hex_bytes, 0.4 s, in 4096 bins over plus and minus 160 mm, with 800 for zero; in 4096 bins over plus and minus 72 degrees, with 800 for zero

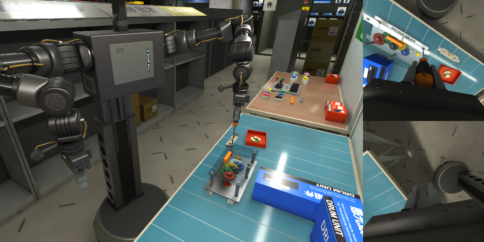R -307 480 523, 0 100 0, -70 0 72, 24. L 260 430 912, -1 100 0, 22 0 97, 33. Base. Camera 661, 1 45 89, 100 -2 0

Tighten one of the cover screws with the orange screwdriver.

800800800800800800C827FD7FE8017F1804D57FD0800800800
